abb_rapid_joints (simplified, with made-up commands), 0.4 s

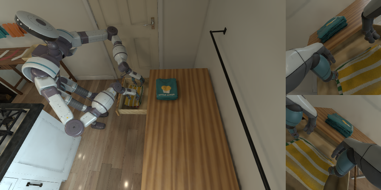R joints 80 46 -74 116 29 -71 64, 681 -108 780, -1 1 -100, 99 13 0, 38, tips 21 29 153, 30 87 155, 6 87 155. L joints 99 43 -99 111 28 -65 82, 714 87 770, 4 0 -100, -100 8 -4, 36, tips 21 -30 153, 30 -86 155, 6 -87 154. Torso joints 433. Base. Camera 972 -858 1886, -14 57 -81, 99 8 -12
T_ROB_R: MoveAbsJ [79.8,46.4,-74.1,115.6,29.4,-71.0,64.1], v10, fine, tool0;
T_ROB_R: g_MoveTo 38.1;
T_ROB_R: Set_thumb [21.1,28.8,153.4];
T_ROB_R: Set_index [29.8,87.3,154.9];
T_ROB_R: Set_middle [5.6,87.2,154.6];
T_ROB_L: MoveAbsJ [98.9,42.9,-98.5,111.1,28.4,-64.7,81.7], v10, fine, tool0;
T_ROB_L: g_MoveTo 36.0;
T_ROB_L: Set_thumb [21.2,-30.0,152.9];
T_ROB_L: Set_index [30.0,-86.3,154.9];
T_ROB_L: Set_middle [5.6,-86.6,154.3];
Set_torso [432.9];
Set_base [0.0,0.0,0.0];

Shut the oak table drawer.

T_ROB_R: MoveAbsJ [79.9,47.6,-73.1,118.3,28.3,-72.1,65.3], v60, fine, tool0;
T_ROB_R: g_MoveTo 38.3;
T_ROB_R: Set_thumb [21.2,28.7,153.4];
T_ROB_R: Set_middle [5.7,87.1,154.5];
T_ROB_L: MoveAbsJ [99.6,45.3,-96.9,119.2,24.1,-69.5,84.4], v150, fine, tool0;
T_ROB_L: g_MoveTo 36.2;
T_ROB_L: Set_thumb [21.4,-29.7,152.9];
T_ROB_L: Set_index [29.9,-86.4,154.9];
Set_base [0.1,-0.1,0.0];
